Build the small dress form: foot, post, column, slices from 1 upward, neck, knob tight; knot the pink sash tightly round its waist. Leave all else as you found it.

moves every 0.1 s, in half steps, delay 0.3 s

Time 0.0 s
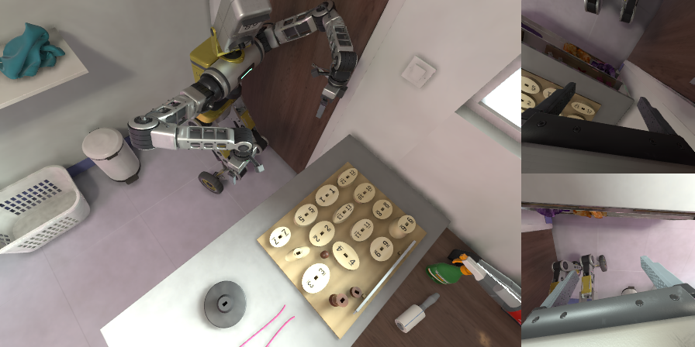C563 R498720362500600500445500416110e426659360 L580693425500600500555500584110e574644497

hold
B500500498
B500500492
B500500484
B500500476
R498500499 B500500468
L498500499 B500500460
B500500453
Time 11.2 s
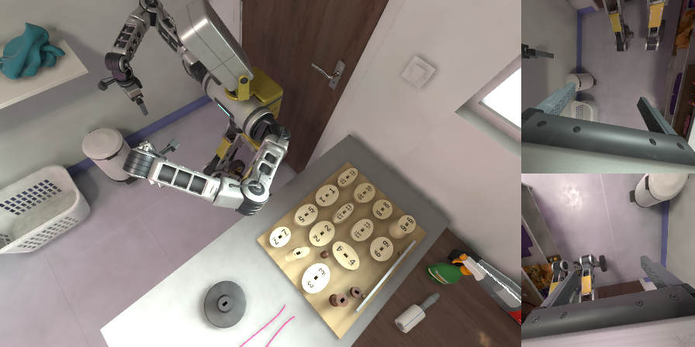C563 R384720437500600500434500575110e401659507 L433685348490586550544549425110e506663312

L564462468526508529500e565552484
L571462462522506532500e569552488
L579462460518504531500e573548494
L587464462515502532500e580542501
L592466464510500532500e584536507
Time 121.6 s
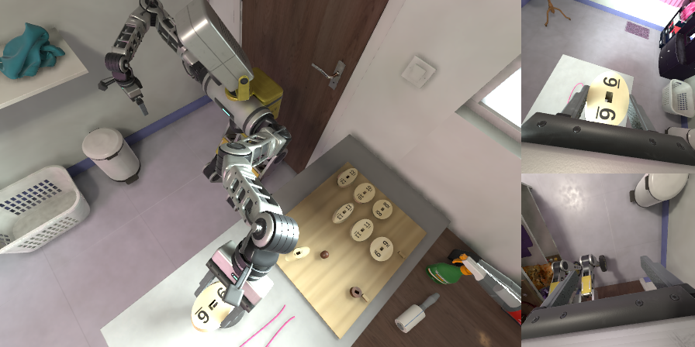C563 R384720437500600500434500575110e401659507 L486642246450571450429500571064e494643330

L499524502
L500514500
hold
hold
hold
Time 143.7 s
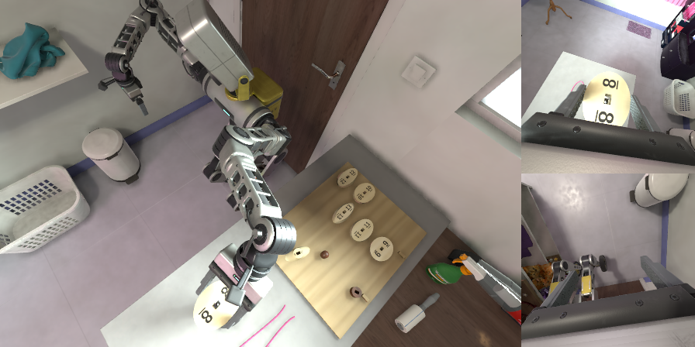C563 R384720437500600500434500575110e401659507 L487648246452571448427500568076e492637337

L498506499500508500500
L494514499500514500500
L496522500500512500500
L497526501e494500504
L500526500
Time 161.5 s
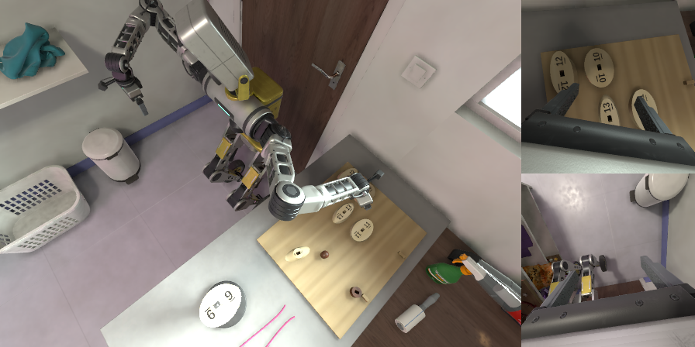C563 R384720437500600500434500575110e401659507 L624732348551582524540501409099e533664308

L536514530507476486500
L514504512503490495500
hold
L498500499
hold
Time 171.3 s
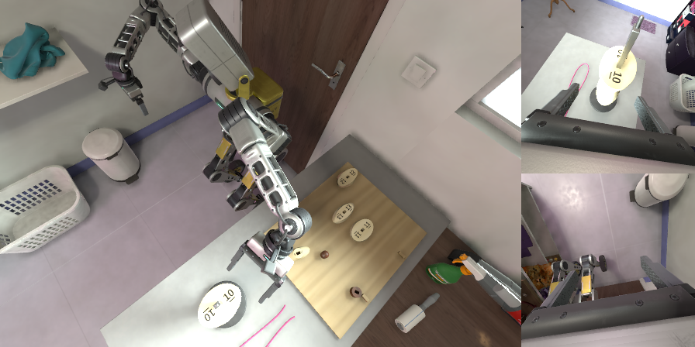C563 R384720438500600500434500575110e401659507 L509676261458570443420500560099e493626354

L589544532501438498500
L586542530501442498500e472522497
L579540529500446500500e480520492
L573536528500450500500e480522485
L573534528501450498500e481526479
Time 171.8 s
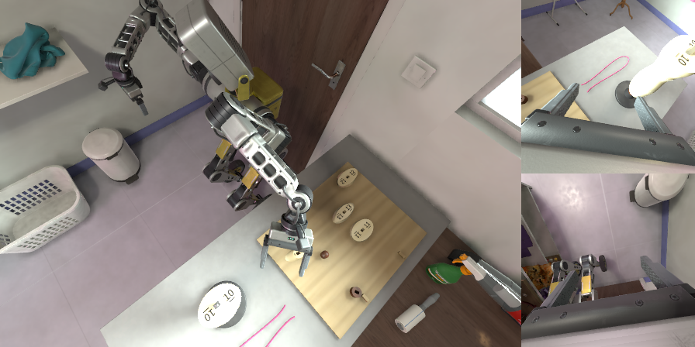C563 R384720438500600500434500575110e401659507 L531686269491571430401500513099e486630357

L582540533501446498500e484530469
L586544538500442500500e489532461
L586542538500440500500e491534455
L578538536500446500500e497534453
L570536534501452498500e503532454
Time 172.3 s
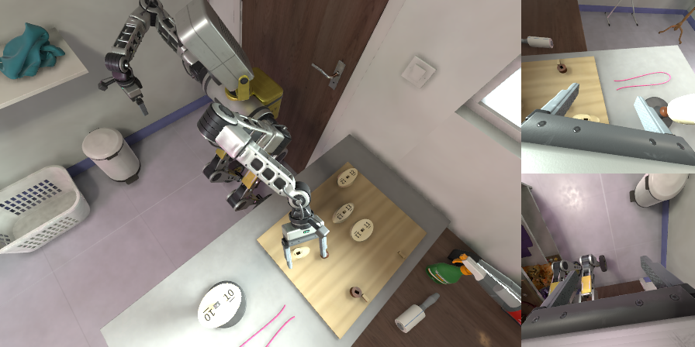C563 R384720437500600500434500575110e401659507 L554698278529571435409500459099e481637349

L569536536501452498500
L577540539500446500500
L582542542500440500500
L582542542500440500500
L574538540500444500500
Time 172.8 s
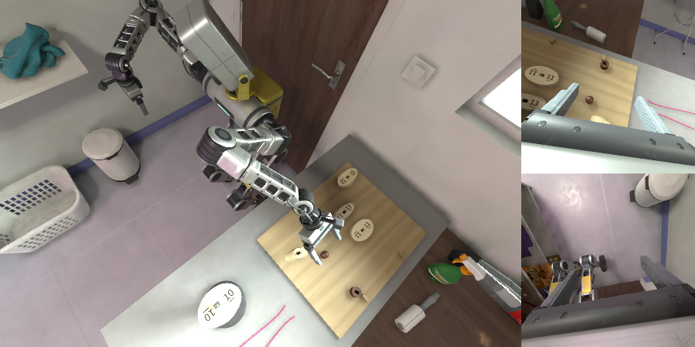C563 R384720437500600500434500575110e401659507 L573707287554571454436500424099e481644339

L567534536500452500500
L563534535500452500500
L569540540500446500500
L576544544500442500500
L578544545500440500500
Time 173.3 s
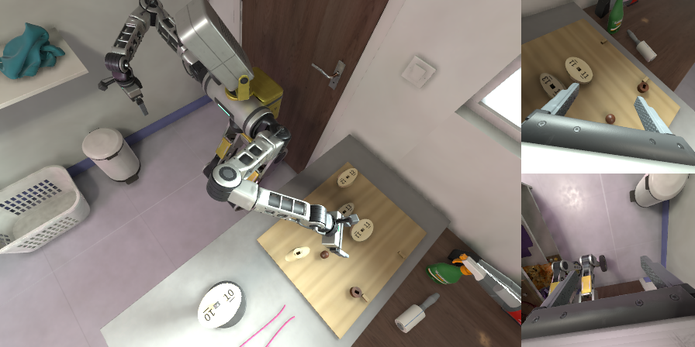C563 R384720437500600500434500575110e401659507 L594718298569571487482500402099e487663321

L576544545498438499497
L574544545498438499500
L568540542498444499500
L556532535498454499500
L536520523500470500500
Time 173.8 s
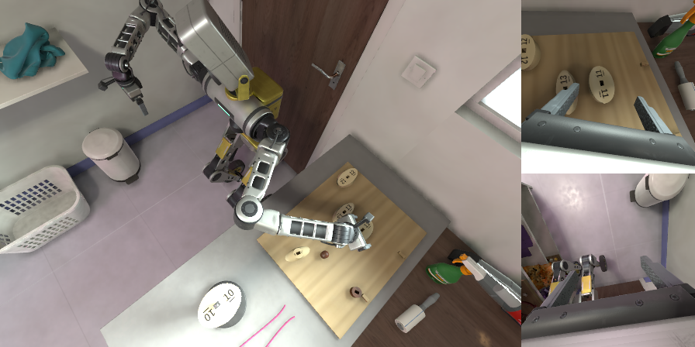C563 R384720437500600500434500575110e401659507 L614730309566571526536501407098e507686307

L516510508500486500500
L504502502
hold
hold
L498524499
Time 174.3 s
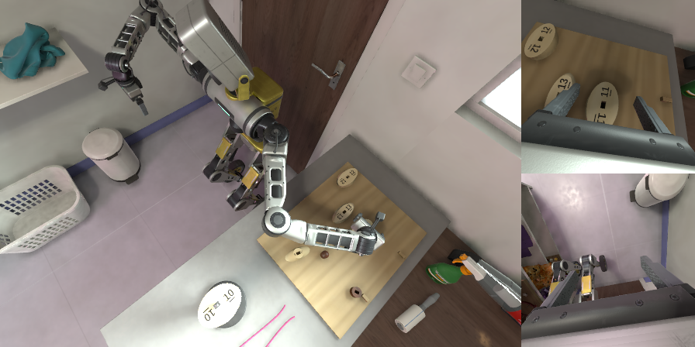C563 R384720437500600500434500575110e401659507 L627737317553570547567500426096e527695305

L498546499500502500500
L501556498
L500556500500502500500
L500550500
L500538500
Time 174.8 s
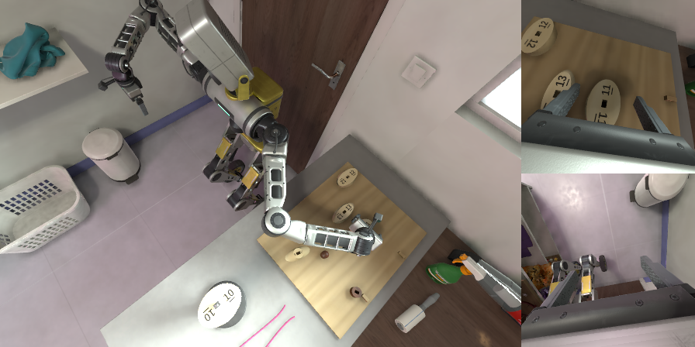C563 R384720437500600500434500575110e401659507 L627743317553571547566500425096e527698305

L500520500
hold
hold
L500500500500500500480
hold
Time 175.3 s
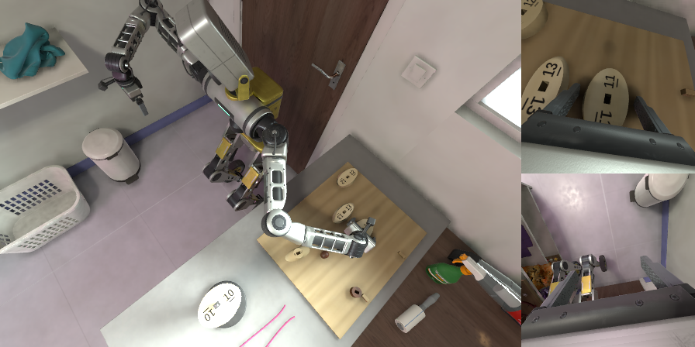C563 R384720437500600500434500575110e401659507 L627753317554570547566500424096e528702306

hold
hold
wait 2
L500478500
L498452499
L496422495499502502500
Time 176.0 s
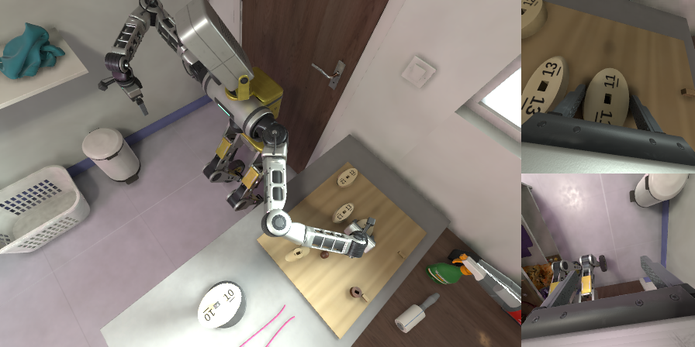C563 R384720437500600500434500575110e401659507 L627753317554570547566500424079e528702306

L488404487500508500500
L463420454500528500500
L435448420500548500500
L420468401501558498500
L415478398501562498500
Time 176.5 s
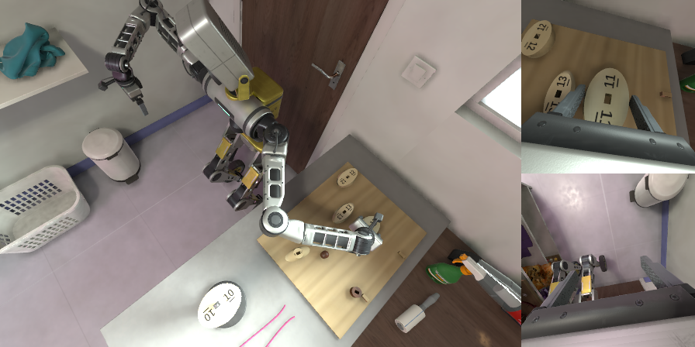C563 R384720437500600500434500575110e401659507 L625735314556571543561500421079e525695305

L412482394500562500500
L412482394500562500500
L412482396500562500500
L410480400500564500500
L409472406499564502500e458428537
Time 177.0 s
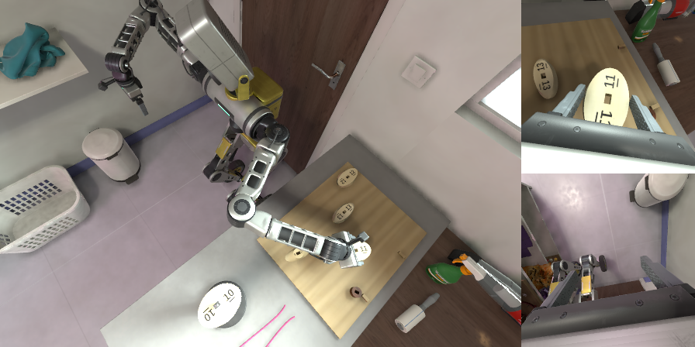C563 R384720437500600500434500575110e401659507 L600727285571571503504500400079e495684312

L409458419499562502500e470412541
L409440440500562500500
L412422457500564500500
L413408473500564500500
L413400485500562500500
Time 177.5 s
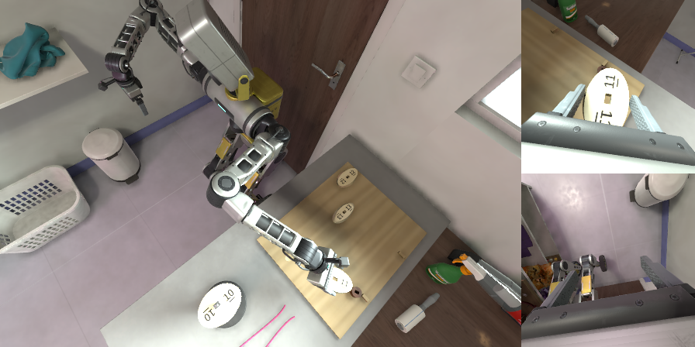C563 R384720437500600500434500575110e401659507 L578719263562571467453500412079e486669320

L411398490500562500500
L411396490502564501500
L412396491502564501500
L412396493500562500500
L411396495500562500500e538450553
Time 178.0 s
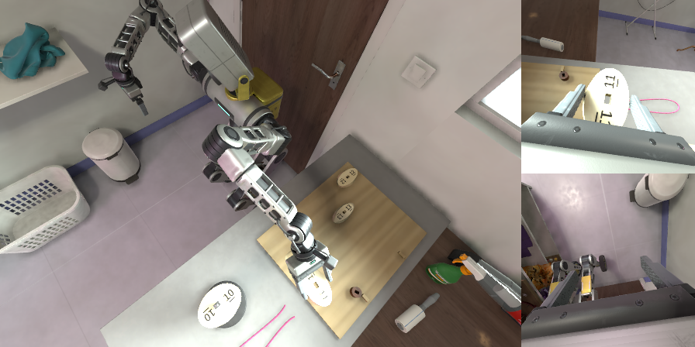C563 R384720437500600500434500575110e401659507 L553693257533570437412500453079e485640340

L410396496500564500500e546456542
L410396496500564500500e548464529
L408398496500562500500
L399410491502562501500
L392428483502560501500
